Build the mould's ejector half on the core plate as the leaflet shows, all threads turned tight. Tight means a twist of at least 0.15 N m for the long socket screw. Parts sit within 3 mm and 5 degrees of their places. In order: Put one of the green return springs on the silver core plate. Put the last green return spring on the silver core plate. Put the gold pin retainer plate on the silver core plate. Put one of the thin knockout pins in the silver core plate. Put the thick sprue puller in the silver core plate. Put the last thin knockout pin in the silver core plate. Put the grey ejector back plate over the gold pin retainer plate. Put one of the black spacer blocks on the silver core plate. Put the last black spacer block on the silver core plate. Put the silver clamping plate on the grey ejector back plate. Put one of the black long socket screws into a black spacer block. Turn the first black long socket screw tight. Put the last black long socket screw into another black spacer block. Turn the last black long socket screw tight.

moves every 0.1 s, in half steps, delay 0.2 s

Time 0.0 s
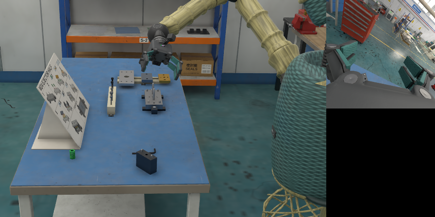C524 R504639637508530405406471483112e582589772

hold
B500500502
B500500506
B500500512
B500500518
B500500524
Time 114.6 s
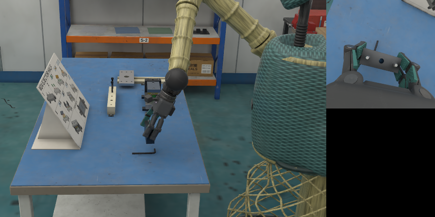C524 R493705654456590495490501600080e540580748

R509474608501558502500
R508474606500558500500
R507472604502558499500e531476535
R505472606503558501500e529480538
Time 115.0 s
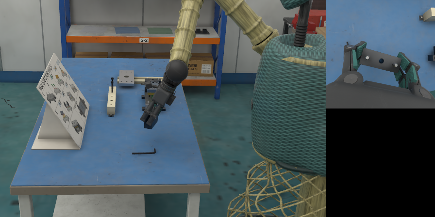C524 R494702678458590514533501594080e547573755

R505474606501556502500
R508474606500556500500
R508472606500558500500e531486542
R507474604500558500500e528492544
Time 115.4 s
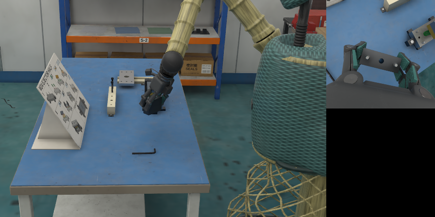C524 R495698699467590529566501575080e554568764

R507474604502558499500e528492541
R507474602503556501500e528492541
R506474596501552502500
R505486572501540502500
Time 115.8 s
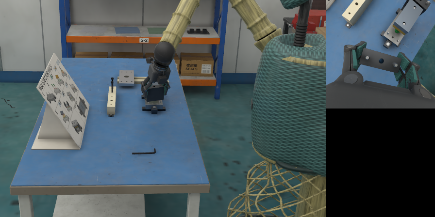C524 R497694722483590540592500540080e560566774

R504496545502526499500
R502498518502512499500
R499494506
hold
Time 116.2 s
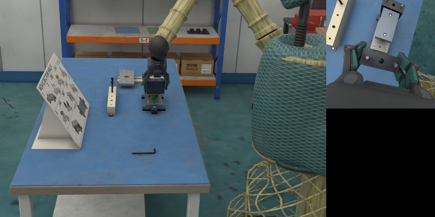C524 R498693739496590543599500510080e564565781

hold
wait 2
R502492496
R503492493
hold
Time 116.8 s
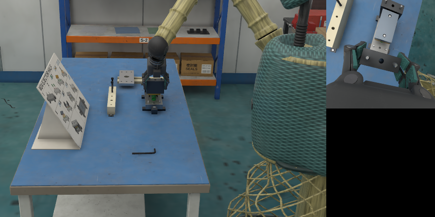C524 R497693740496590544600500509080e564565781

hold
R502492499
hold
hold
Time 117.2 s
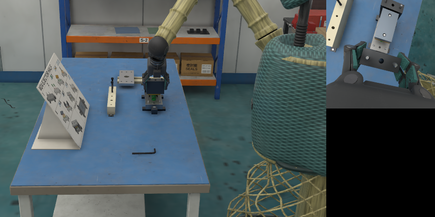C524 R498693739496590544600500509080e564565781

hold
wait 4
R500502514
R497512533e499512522
R496522543501502502500e495516527
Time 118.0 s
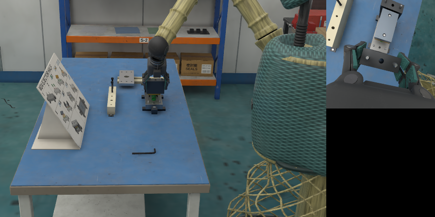C524 R498693739496590544600500509080e564565781

R497528544e493516523
R499532529e489516512
R501536513
R502530506
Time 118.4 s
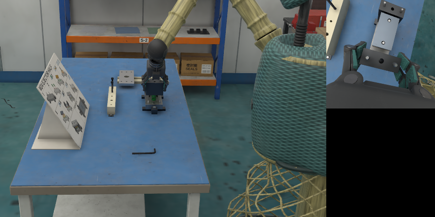C524 R497698747496590544600500508080e563568786

R502520503
R503508501
R503502498
R502500496
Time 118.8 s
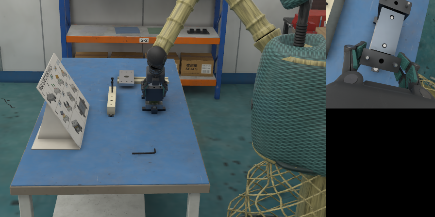C524 R496707751496590544600501508080e559571786

R500502496
R501504497
R501504497
hold
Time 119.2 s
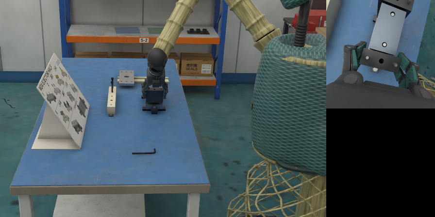C524 R497710751496590544600501508080e558572785

hold
hold
R502500499500500500520
hold
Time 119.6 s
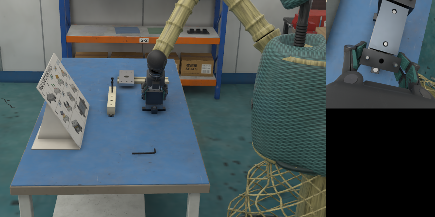C524 R497711751496590544600501508080e557573785

hold
R500500500
hold
hold
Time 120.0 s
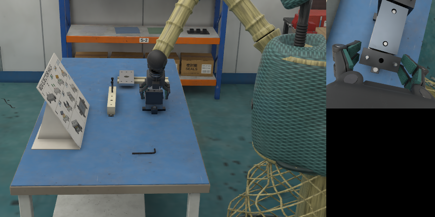C524 R497711751496590544600501508100e557573785

R502472499e516492511
R498446504
R488436526
R479442553
R466466578e529504550
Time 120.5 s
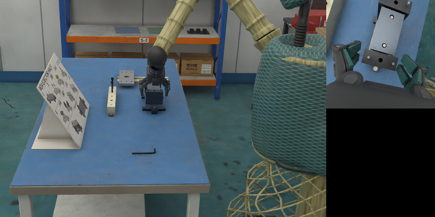C524 R496705751496590544600501508100e561571787

R459490592e515518554
R459502597e509522549
R458500595503498501500e509522544
R458498595e508524542
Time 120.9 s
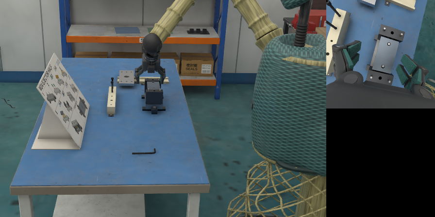C524 R491697764496590544600500508100e567571797

R459500597e507524541
R459502599e505526537
R459500597503500501500e504526536
R458500595e500528533
